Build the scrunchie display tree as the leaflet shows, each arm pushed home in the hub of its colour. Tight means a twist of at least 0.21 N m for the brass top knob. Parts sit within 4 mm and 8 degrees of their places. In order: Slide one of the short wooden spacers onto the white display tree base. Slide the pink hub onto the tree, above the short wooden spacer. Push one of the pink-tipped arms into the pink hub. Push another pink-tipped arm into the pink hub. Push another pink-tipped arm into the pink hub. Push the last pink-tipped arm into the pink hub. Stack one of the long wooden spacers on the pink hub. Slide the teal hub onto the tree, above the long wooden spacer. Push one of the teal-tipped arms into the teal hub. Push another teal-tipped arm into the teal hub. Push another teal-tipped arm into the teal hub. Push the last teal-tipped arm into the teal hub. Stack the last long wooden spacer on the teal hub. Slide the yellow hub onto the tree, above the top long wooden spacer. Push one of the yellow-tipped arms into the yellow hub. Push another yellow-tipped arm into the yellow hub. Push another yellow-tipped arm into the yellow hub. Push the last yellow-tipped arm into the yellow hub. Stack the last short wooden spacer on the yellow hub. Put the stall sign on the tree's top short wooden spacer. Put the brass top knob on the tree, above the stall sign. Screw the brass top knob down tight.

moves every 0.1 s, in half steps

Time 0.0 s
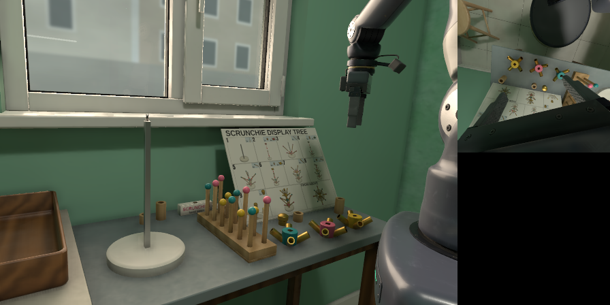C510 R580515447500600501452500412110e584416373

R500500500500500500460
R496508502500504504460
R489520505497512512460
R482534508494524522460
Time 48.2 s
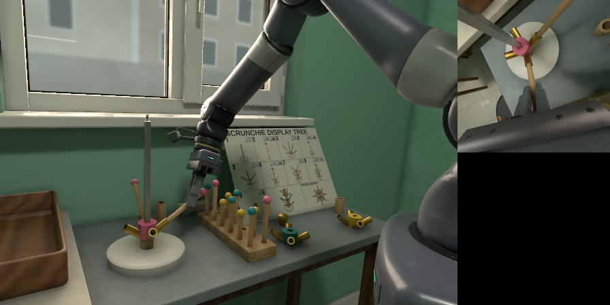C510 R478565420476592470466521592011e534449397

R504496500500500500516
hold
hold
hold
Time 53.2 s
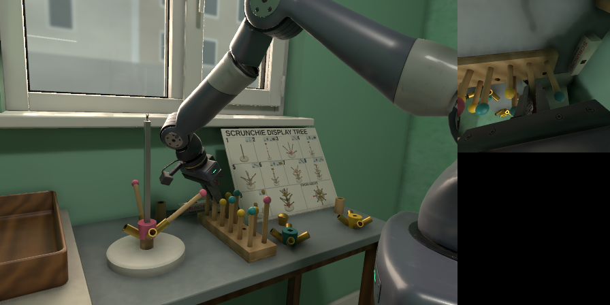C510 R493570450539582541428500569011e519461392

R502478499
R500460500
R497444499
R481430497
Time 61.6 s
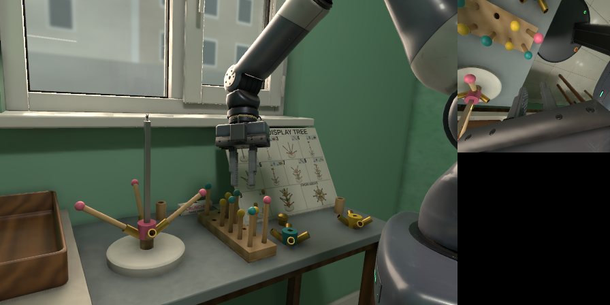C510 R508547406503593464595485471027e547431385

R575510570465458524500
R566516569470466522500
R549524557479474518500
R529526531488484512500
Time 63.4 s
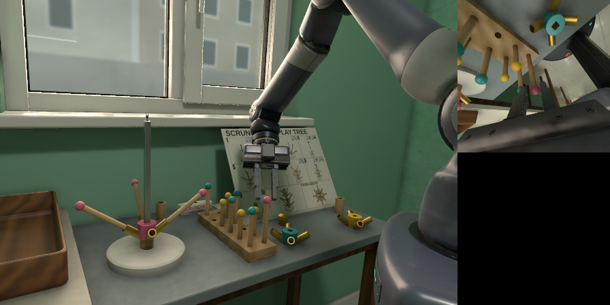C510 R523559421500582443600501502027e550447408

R502556484
R502538490
R502520495
hold
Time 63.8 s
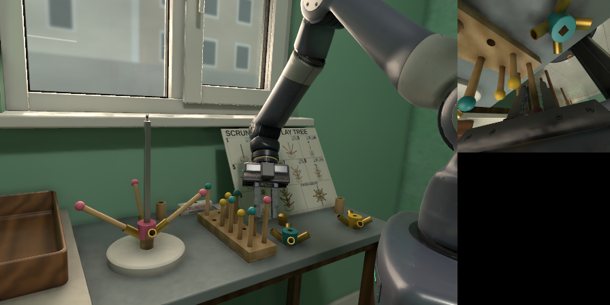C510 R523570418500582443600501502027e548452411

hold
hold
R500498500500500500473
hold
hold
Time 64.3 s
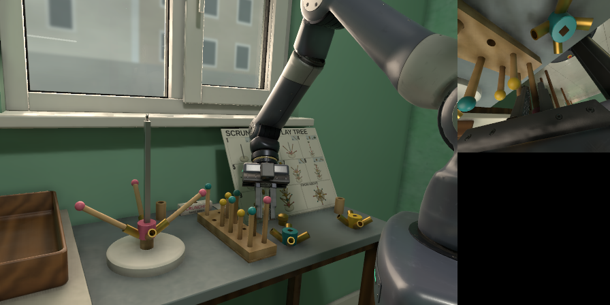C510 R523570418500582443600501502019e547452411

hold
hold
hold
R502492499
R502478499
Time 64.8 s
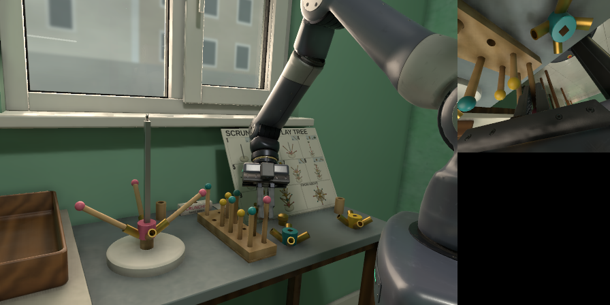C510 R523570418500582443600501502011e548451410

R501462493503498501500
R501450482505498502500
R497448458511494506500
R488456424522490510500
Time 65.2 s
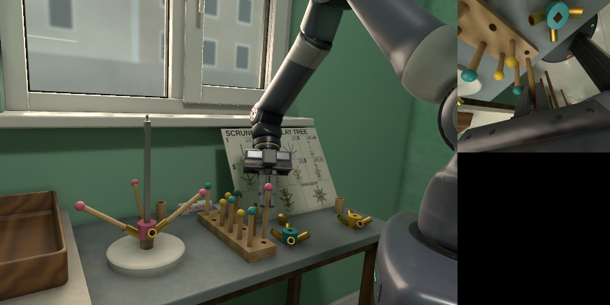C510 R523561415500584446600502503011e550442403

R474468402532486514500
R462478394540484517500
R447486401545482517500
R432492412546480515500
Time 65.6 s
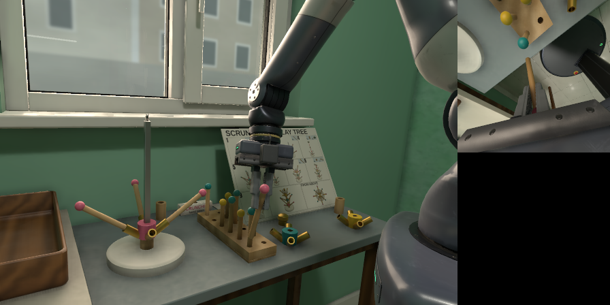C510 R515555392494596473598511518011e550426379

R417498425546478515500
R406502441547478512500
R402504460542480510500
R398508477537482510500
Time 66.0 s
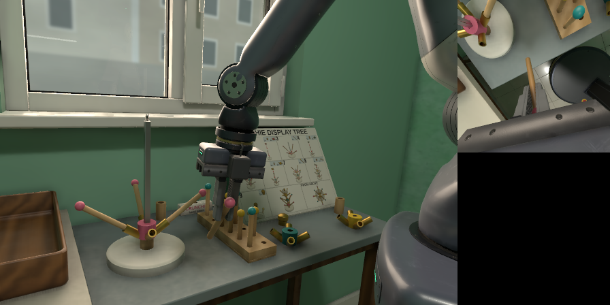C510 R495555379488599506592509537011e543424361

R402512495534486507500
R404516510530488504500
R419516519523492503500
R447514523514494502500
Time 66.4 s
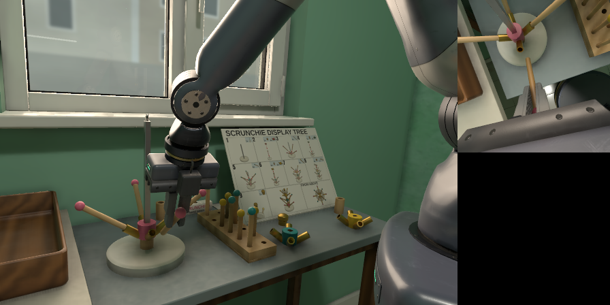C510 R477558378484596524588503547011e530432356

R476510519507498501500
R493504510503500501500
hold
hold
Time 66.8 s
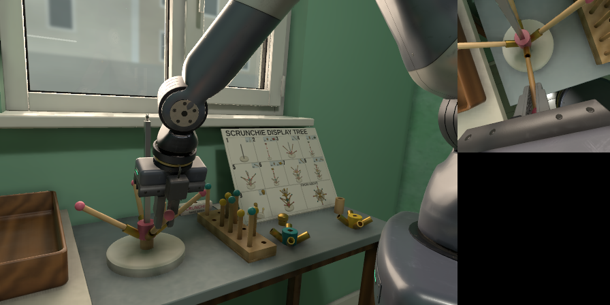C510 R471560381482594528588502548011e527434356

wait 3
R503498503
hold
hold
R503500501
hold
hold
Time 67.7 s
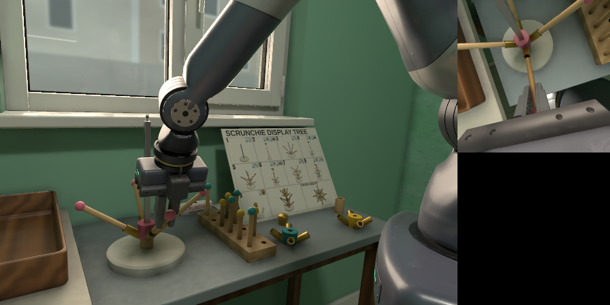C510 R472560382482594528588502548011e527434357

R499504503502500499500
R495508504504500500500
R494510507
R496508511
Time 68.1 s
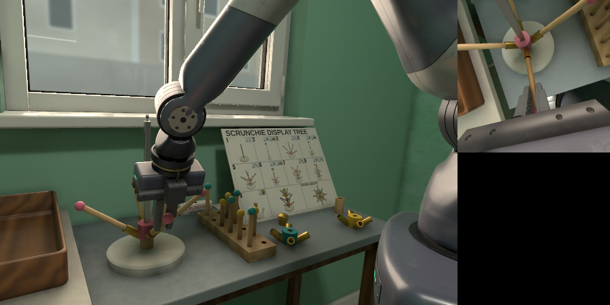C510 R471562383483594530588501548011e526435357

R496508515
R494510516
R492512517
R491514519
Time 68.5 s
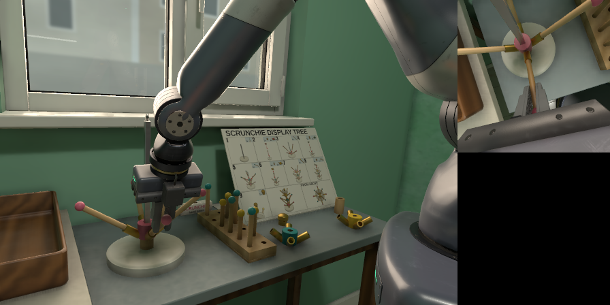C510 R469564385483594530588501548011e524437358

R490516522
R490516522
hold
hold
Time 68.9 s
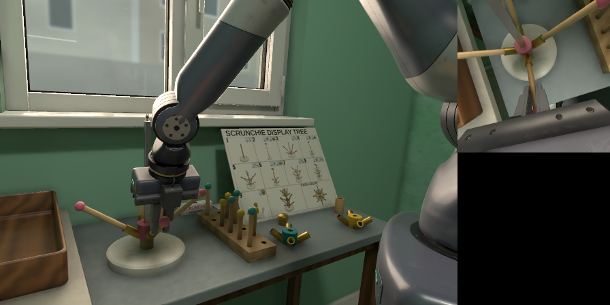C510 R468565387483594530588501548011e522439360

R500502504
R502498499
R503496497
R503494497
